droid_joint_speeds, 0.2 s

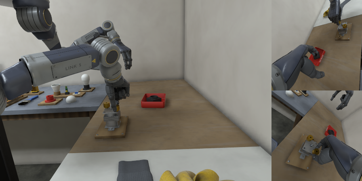R joints -9 52 -57 65 66 -70 -44, 415 177 98, 0 -1 -100, -18 98 -1, 7, tips 15 32 124, 15 65 124, 6 44 69, -10 40 61, -21 39 55. L joints 107 56 -60 92 85 -95 -52, 321 500 206, 0 0 -100, -88 48 0, 74, tips 15 -2 124, 24 -92 126, 6 -91 126, -10 -40 66, -21 -39 59. Torso joints 628. Base. Camera 692 -389 326, -31 91 -26, 95 30 -6

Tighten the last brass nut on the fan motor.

[0.18, -0.44, -0.17, 0.85, -1.55, 0.34, 2.44, 1.00, 0.000, 0.000, 0.000, 0.000, 0.000, 0.000, 0.000, 0.001, -0.010, 0.000, -0.001, -0.012, -0.005, 0.005, -0.007, 0.00, 0.00, 0.00, -0.01, -0.01, 0.01, -0.01, 0.23, 0.000, 0.000, 0.000, 0.000, 0.000, 0.000, 0.000, 0.000, 0.000, 0.000, 0.000, 0.000, 0.000, 0.000, 0.000, 0.003, 0.000, 0.000, 0.00]
